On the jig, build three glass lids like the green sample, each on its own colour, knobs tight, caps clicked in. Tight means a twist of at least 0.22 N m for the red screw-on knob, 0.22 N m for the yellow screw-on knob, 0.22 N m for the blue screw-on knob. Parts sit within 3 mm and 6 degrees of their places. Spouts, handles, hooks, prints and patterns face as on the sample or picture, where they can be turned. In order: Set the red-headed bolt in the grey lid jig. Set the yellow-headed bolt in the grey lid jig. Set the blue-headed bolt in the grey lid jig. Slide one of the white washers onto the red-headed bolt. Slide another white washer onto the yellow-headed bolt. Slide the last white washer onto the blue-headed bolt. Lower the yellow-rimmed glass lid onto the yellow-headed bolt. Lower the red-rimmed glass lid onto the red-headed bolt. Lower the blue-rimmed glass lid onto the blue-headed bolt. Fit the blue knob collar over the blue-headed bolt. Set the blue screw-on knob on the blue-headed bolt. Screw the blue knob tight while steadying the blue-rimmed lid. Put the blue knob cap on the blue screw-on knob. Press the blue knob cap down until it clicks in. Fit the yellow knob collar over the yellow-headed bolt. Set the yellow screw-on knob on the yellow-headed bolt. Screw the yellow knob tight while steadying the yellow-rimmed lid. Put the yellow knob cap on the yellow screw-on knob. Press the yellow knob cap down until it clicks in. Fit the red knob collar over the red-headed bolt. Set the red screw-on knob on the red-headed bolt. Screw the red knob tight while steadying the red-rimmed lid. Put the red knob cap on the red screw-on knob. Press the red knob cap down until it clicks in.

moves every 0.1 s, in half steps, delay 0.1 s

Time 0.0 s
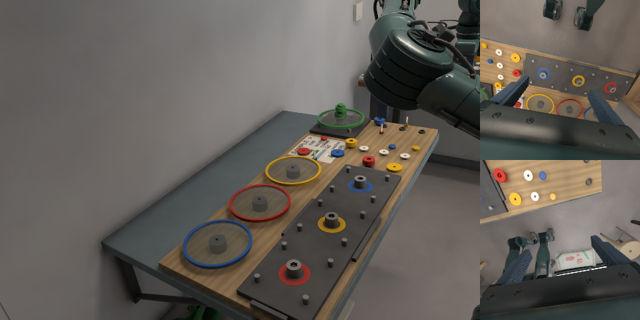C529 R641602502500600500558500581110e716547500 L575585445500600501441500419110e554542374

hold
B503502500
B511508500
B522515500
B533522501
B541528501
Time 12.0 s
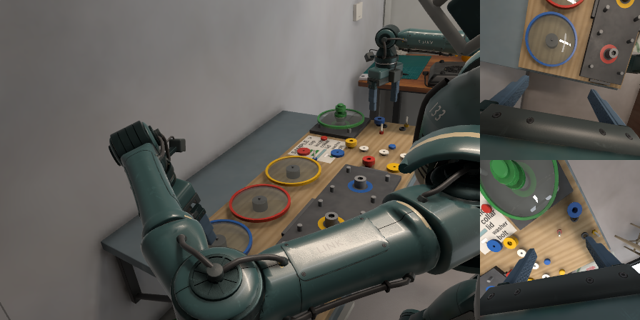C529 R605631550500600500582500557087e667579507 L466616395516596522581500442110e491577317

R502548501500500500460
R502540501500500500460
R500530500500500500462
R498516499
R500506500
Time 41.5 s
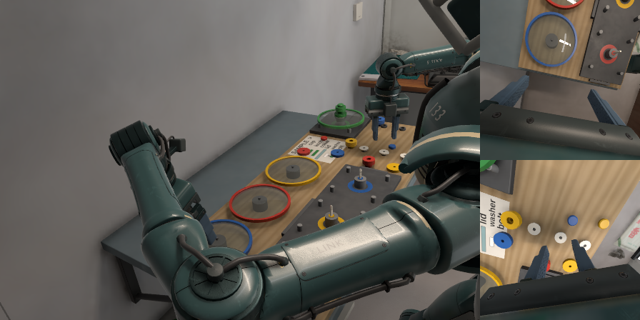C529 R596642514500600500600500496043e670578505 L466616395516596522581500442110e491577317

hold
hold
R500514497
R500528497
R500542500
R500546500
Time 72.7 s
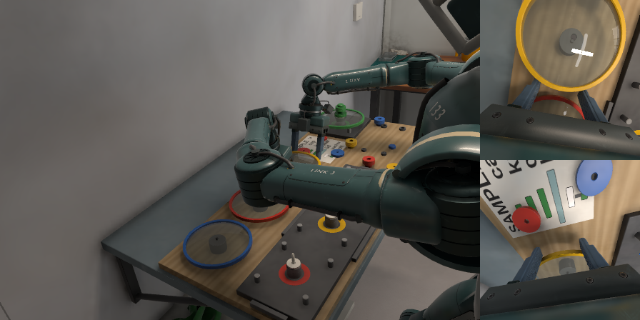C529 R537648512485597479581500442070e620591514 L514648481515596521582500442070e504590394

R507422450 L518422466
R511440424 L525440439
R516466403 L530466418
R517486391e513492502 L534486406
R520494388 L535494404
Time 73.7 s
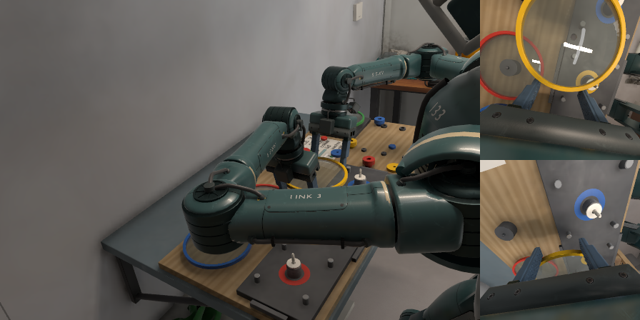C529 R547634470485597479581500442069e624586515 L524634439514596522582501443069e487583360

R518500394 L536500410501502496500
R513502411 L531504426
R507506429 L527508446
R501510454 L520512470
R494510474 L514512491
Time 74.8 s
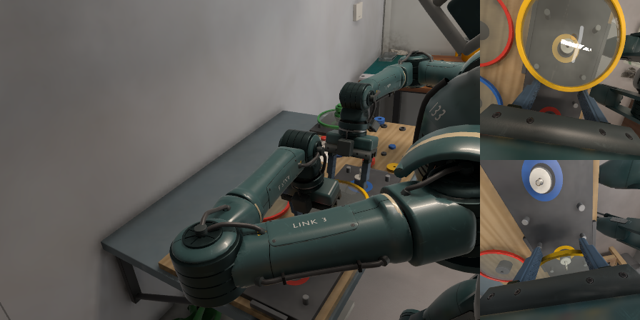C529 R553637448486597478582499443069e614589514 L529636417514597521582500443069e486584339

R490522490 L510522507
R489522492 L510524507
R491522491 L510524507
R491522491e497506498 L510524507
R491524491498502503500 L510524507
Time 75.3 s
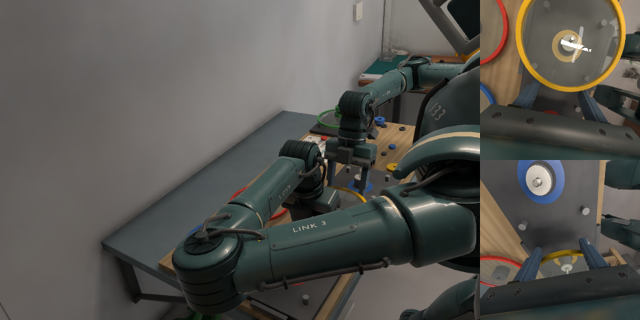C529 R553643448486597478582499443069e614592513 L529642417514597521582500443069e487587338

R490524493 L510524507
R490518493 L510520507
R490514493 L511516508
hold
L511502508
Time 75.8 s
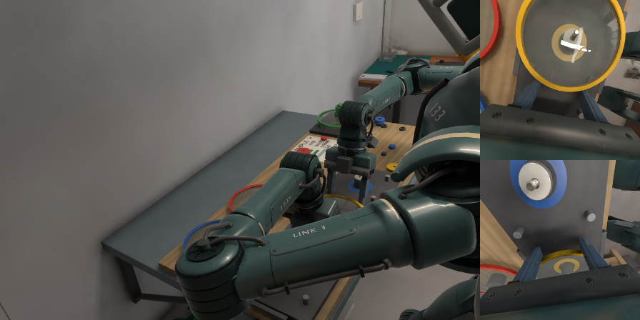C529 R553649448486597478582499443069e614594513 L529648417514597521582500443069e487590338

hold
hold
R495498496 L506498502
R499496502498502503531 L502498497504504498531
R501496506 L502498494
R502498507 L499498494
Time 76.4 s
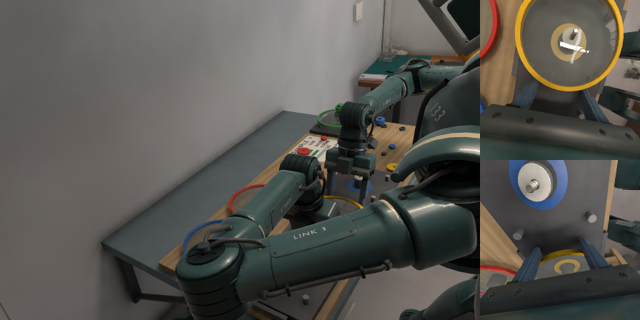C529 R553649448485596478582500442076e615594513 L529648417515596522582501442077e487590337

R502500504 L498500496
hold
hold
hold
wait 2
R500484500500500500510 L500484500500500500510
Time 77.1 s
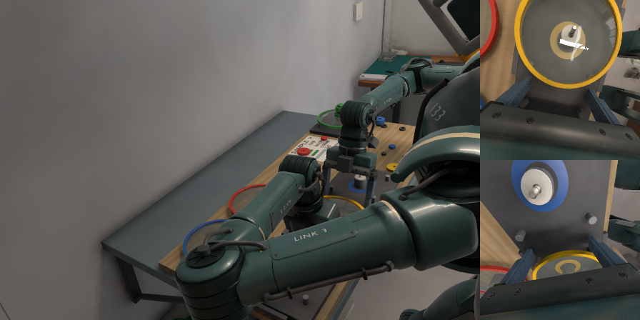C529 R553649449484596478582500442100e616594513 L529648416515596523581501442100e487590336

R499468502 L499468502e496476502
R490446507 L489446509
R474434516 L474436518
R449442529 L451442536
R431460541499500502500 L433460551
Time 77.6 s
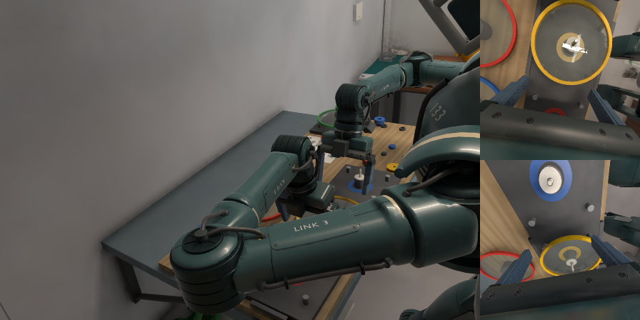C529 R549637451484596478581500442110e615590514 L525636419515596523581501442110e487585337

R420480548 L423480558
R417490553 L419492560
R417498553 L418500559
R415502552500500500500 L418504559
R415512552 L418512559
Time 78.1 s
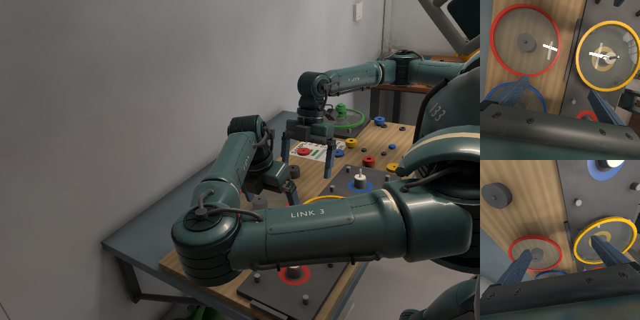C529 R528633465484596477581500442110e605587512 L505633434516596522581500442110e486583346

R419522550e451498479 L423522555
R436538540 L437536546
R454546529 L456546533
R477544515 L475544517502498501500
R491530506 L491530506
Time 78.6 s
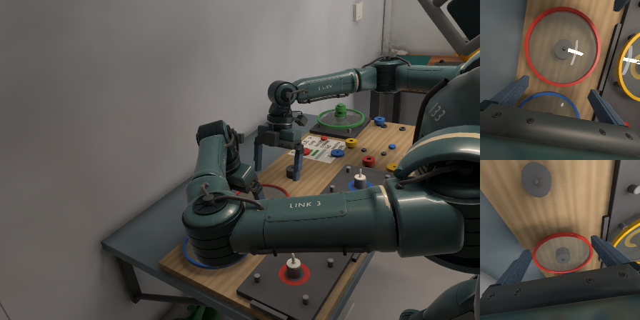C529 R511641475485596477582500442110e594589506 L489641445516596522581499442110e487586357

R499516502 L497514500
hold
hold
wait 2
R500510497 L501512498
R498524496 L500526497e500502500
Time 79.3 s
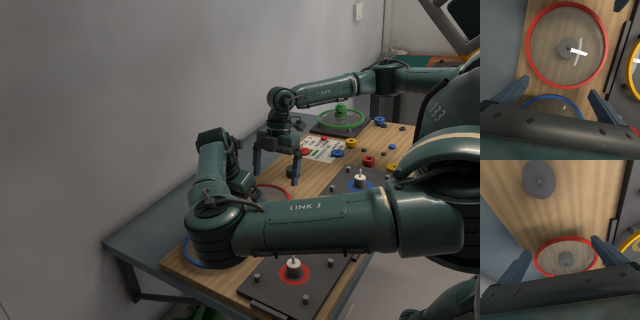C529 R511644475484596478581500442110e593591506 L489644445516596523582500442110e488588358

R497538498 L500538497e502510501
R498540499 L497538500
R500532500 L500532500
R500518500 L500518500
R500508500 L500508500
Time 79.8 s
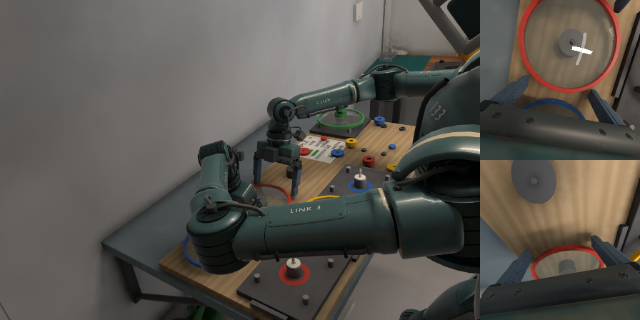C529 R511652475484596478582500442110e593594505 L488652445516596523582500442110e488591358

hold
hold
R500500500500500500460 L500500500500500500460
R500500500500500500460 L500500500500500500460
R500500500500500500464 L500500500500500500460
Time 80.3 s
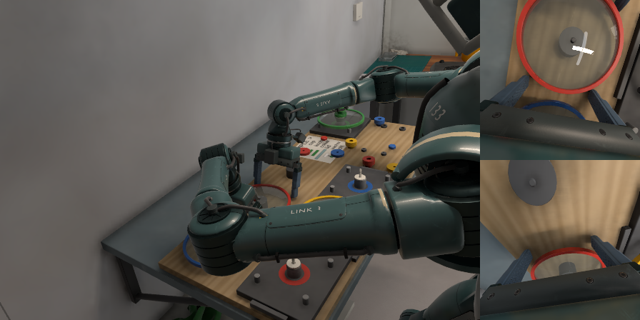C529 R511653475484596478582500442105e593595505 L488653445516596523582500442109e488591358

hold
hold
hold
hold
hold
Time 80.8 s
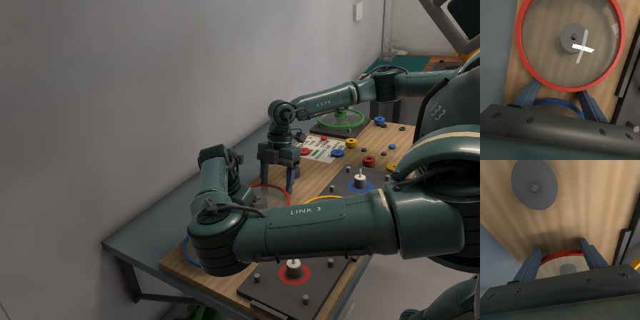C529 R511654476485596478581500442070e593595505 L488653444515596522582500443070e488591358

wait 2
R496488492 L505488506
R496476492 L505476506
R496458492 L505456506
R497442488 L506440502
R501426471 L511426485
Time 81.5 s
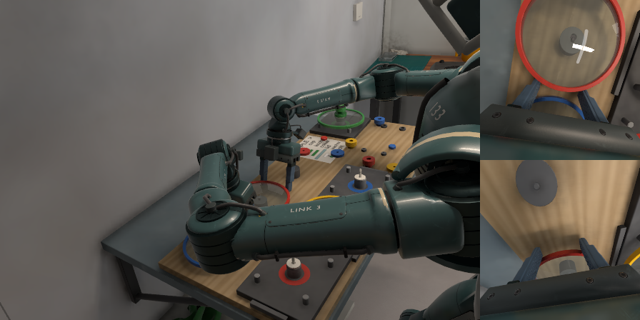C529 R511650476485596479581500442070e593593505 L488649444515596522582500443070e488589358

R507420450 L518422466
R512438422 L525440439
R517464401 L531466416
R520486388 L534486406
R520494388 L535494404
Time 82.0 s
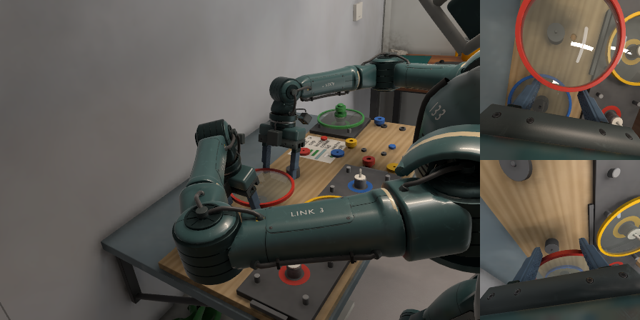C529 R514635463485597479581500442070e591587505 L491634431514596522582501443070e486583344

R520498388 L535498404
R519498385 L537498405
R519498385 L537498405
R519496385 L537498405
R518496387 L537500408
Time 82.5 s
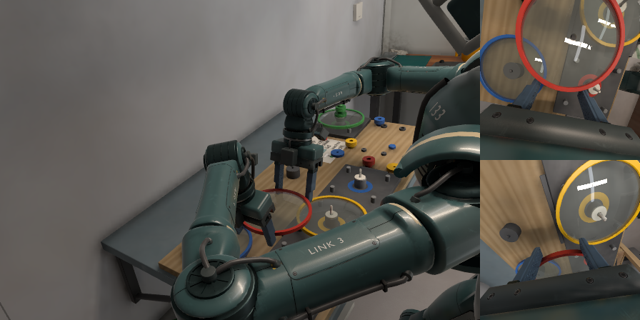C529 R521635436485597479581500442070e583587500 L497634405514597522582501443070e491582317

R517498391 L536500413
R513502408 L532504429
R507504429 L528508448
R501508451 L522512474
R497510470 L516512492
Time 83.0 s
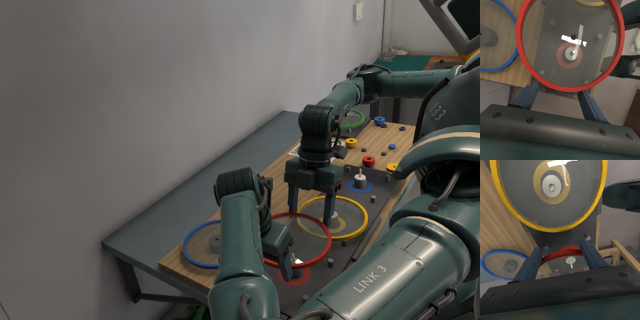C529 R526635414486597479582500442070e573588491 L502634383513597522582501443070e503580296

L514508505
hold
hold
hold
R491504489498500503500 L511510508504502495500
R491512486499500502500 L511520508505502494500
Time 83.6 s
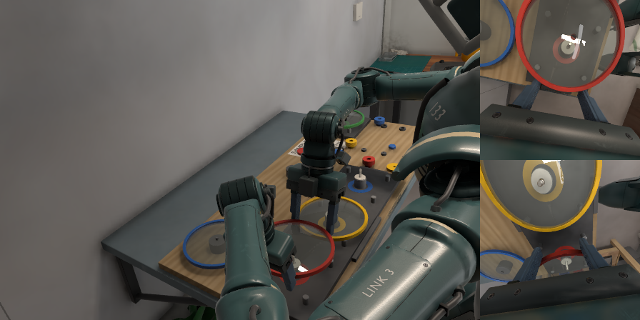C529 R527637412486597479582499442070e572589489 L503636381514597521582501443070e505580294

R491518486 L512526507506502492500
R492520487499502502500 L512526507
R492522487 L511526508
R491524489 L510528510504504495500
R491524489 L512526511
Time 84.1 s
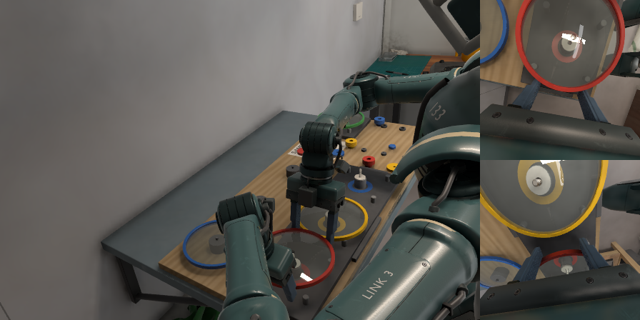C529 R527643411488597481582498442070e571591488 L503643380516596523582500443070e506581293

R493522490 L512524511504502495500
R493518490496500505500 L513520509
R491514489 L512516511
L512510511
R491500489
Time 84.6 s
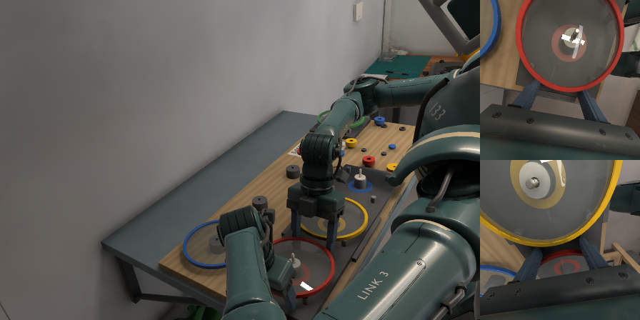C529 R527649411488597480582498442070e572594487 L503649380516596523582500443070e505583294

hold
hold
R498496496 L508498503
R502496501496500505531 L504498498504502495531
R504496505 L501498496502502497500
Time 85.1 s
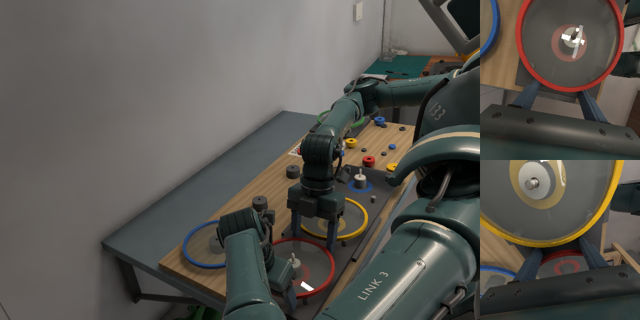C529 R527649411487597480582499443070e572595488 L503649380517596523582500443069e505583294

R502496507 L496498495
hold
hold
hold
hold
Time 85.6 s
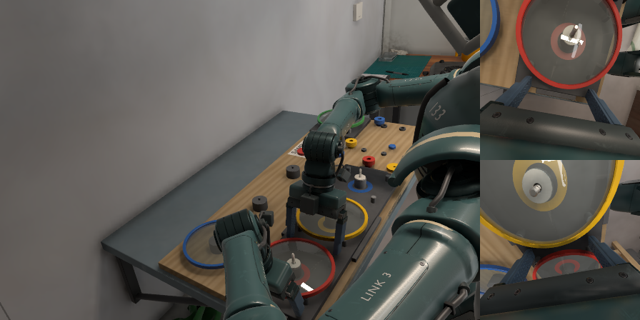C529 R528648412486597479582499443101e573594489 L503649379518595524582499442101e506582293

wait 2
R500486500500500500510 L500486500500500500510
R499468502 L499468502
R490446507 L490444507
R477434515 L477434518499500502500
R450440531499500502500 L452440535e467492538
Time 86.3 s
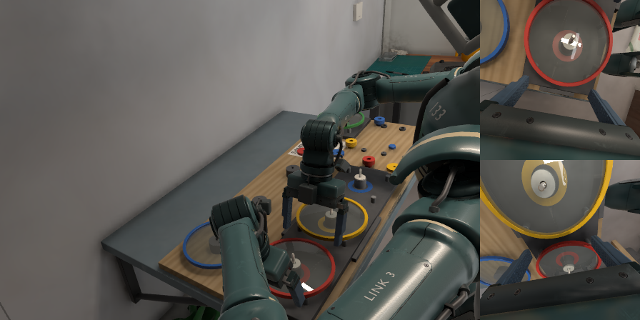C529 R526640413486597479582499442110e573591490 L501640380518595524582499442110e506581293

R429458543 L435458549e456494557
R418478552 L420478558499500502500e453498565
R417492553499500502500 L419492560
R415502552 L419500560
R415506552499500502500 L419502560499500502500
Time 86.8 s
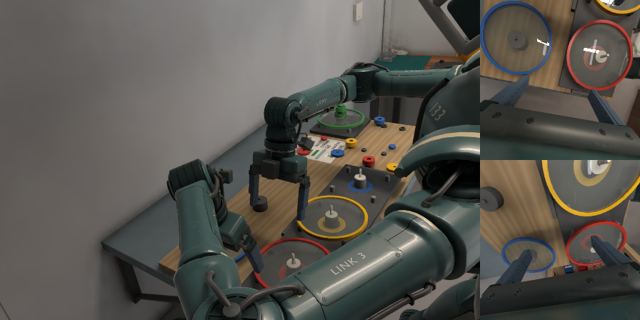C529 R507633425485596478582500442110e571586489 L484633393517596523582499442110e496581307

R417514553499500502500 L418512562
R421522551 L420522558500500503500
R435538542499500502500 L437536546
R453548527 L455546531500500503500
R475544514 L475544517
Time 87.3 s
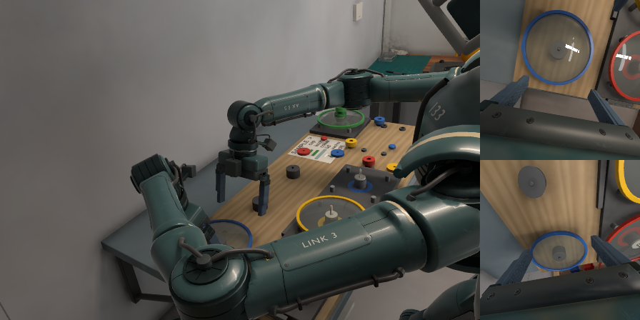C529 R487639438485596477582499443110e565587481 L465638407517596522581499442110e488584326

R491530506 L491530506
L497514500
R500504500
hold
hold
R500512497 L501512498
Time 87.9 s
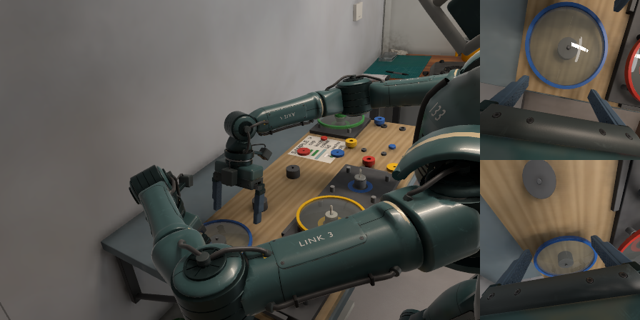C529 R485644439484596477582500443110e564590478 L463644409516596522581500442110e488586329

R498526496 L500526497
R497538498500502500500 L500538497
R498540499 L498540499e500508503
R500530500 L500532500
R500518500 L500518500
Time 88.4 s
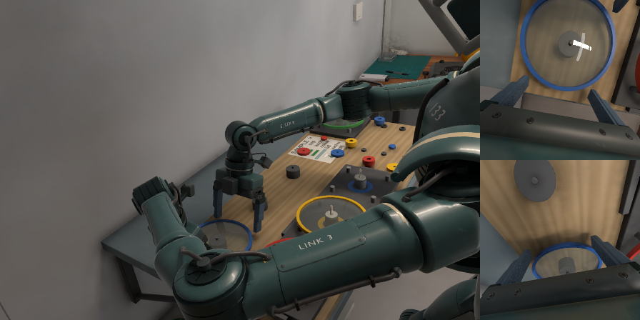C529 R485651438484596478581500442110e564593477 L463650408516596522581500442110e488588330

R500508500
hold
L500500500
R499500502500500500460 L500500500500500500460
R499500502500500500460 L500500500500500500460
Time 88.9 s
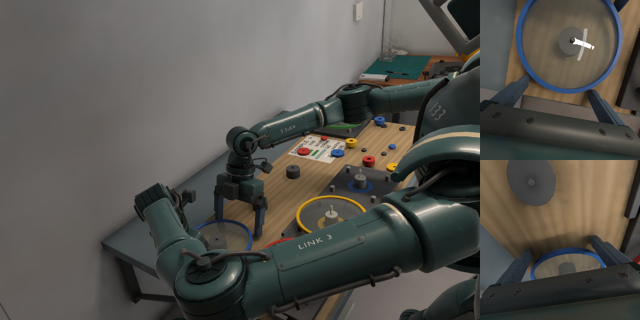C529 R485653438484596478581500442110e564594477 L463653408516596522581500442110e488589330

R500500500500500500461 L500500500500500500463
hold
hold
L503500502500500500500
hold
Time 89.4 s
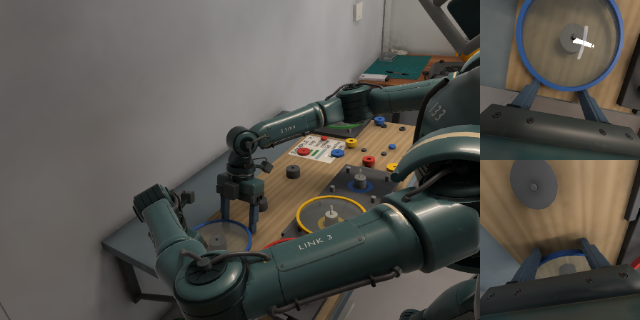C529 R485654439485596478581500442070e564595477 L462653408515596522582500443070e488589329

hold
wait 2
R498488493 L505490506
R498476493 L507478508
R498460493 L507462508
R499446494 L511448508
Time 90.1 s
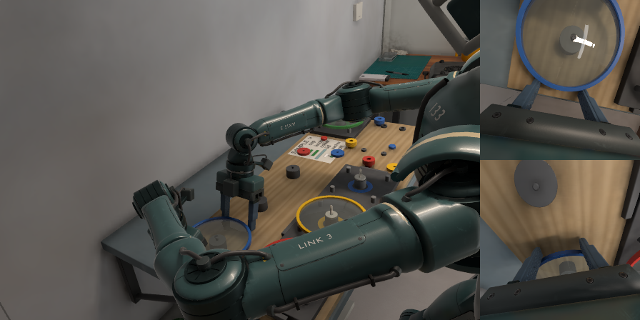C529 R485651439485596478581500442070e564593477 L462650408515596522582500443070e488588329

R512428501 L521430515
R529420508 L540422524
R553436519 L564438534
R573462529 L586462545
R583482536 L596484552
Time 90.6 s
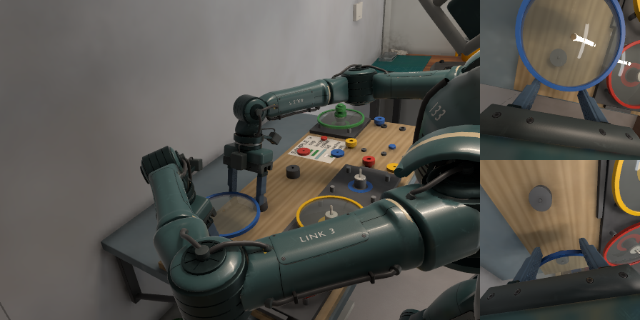C529 R494635443485597479581500442070e569586486 L470635412515597522582500443070e488583329

R585492537 L599492555
R587498536 L600498553e494498535
R587498534498500503500 L601498551e495498538
R588498535 L603498553e495500548
R588498535 L602498554e496502554
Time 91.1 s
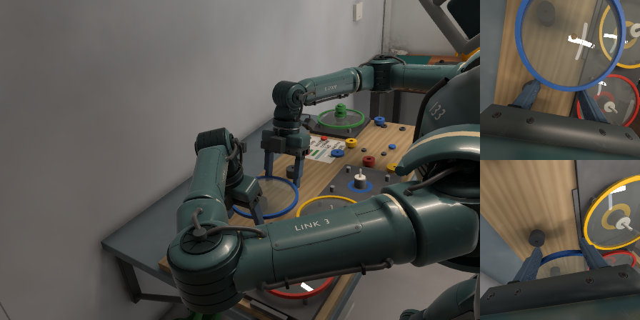C529 R517634455484596479581501442070e588587504 L494634423514597522582501443069e487582335

R587500536 L602498554502504497500e497502565
R586500535 L602498554e500500572
R587500534 L602498554
R587498534 L602496554
R587498534 L602496554
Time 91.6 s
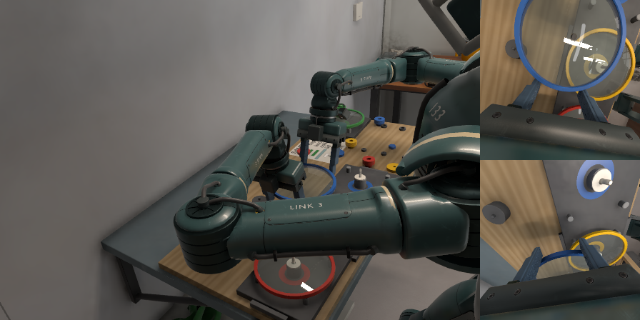C529 R541634467484596479581500442070e613587514 L517634435514597521582500443069e486582350

R585498532 L602498554
R585498532 L602498554504502498500
R585500532497498500500 L600496553
R584500531 L597496553
R579500531 L593498553
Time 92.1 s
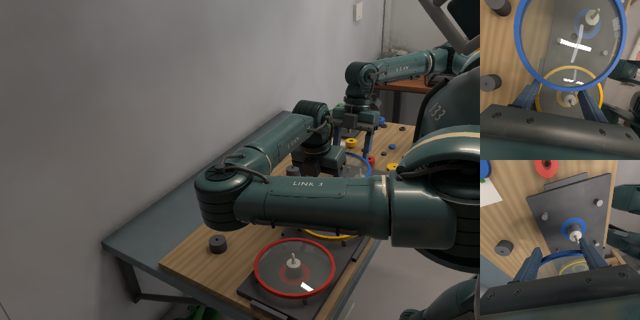C529 R564634478485596479581500442070e641585515 L541634447514597521582500443069e490582371

R565504523 L579502545
R548510513 L561506535
R525512503 L538508523
R508514496 L521508515
L512504511
